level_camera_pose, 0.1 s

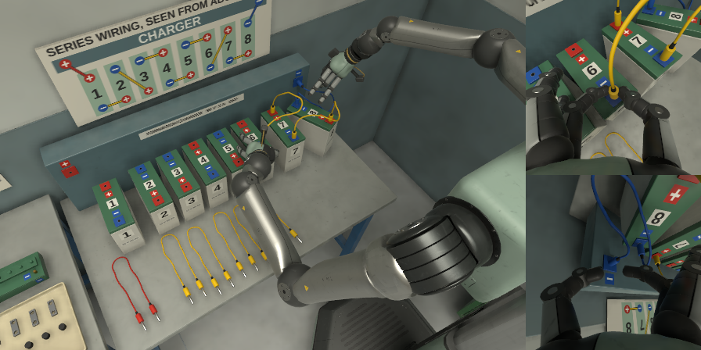R 230 922 1066, -53 82 19, -31 3 -95, 25, tips 0 -22 129, 23 102 129, 0 20 130, -23 102 129. L 23 986 800, 8 60 79, 98 12 -18, 9, tips 0 15 144, 23 -77 145, 0 -12 146, -23 -78 145. Base. Camera 1918, 2 82 57, 100 -2 0
R557731516447582519469503405025t500500500i500500500m500500500r500500500 L506746450508560579598512482009t500500500i500500500m500500500r500500500 B500500500

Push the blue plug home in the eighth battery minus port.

R549732512447582520469503405025 L505749450507561579598512482000t500479490m500532481r500499499
